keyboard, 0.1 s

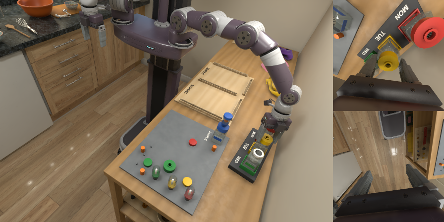R -292 444 898, 0 100 0, 85 0 -52, 94. L 507 646 539, -2 99 -16, 100 1 -5, 62. Base. Camera 1641, 7 69 72, 99 -10 0

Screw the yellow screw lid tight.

L> q9
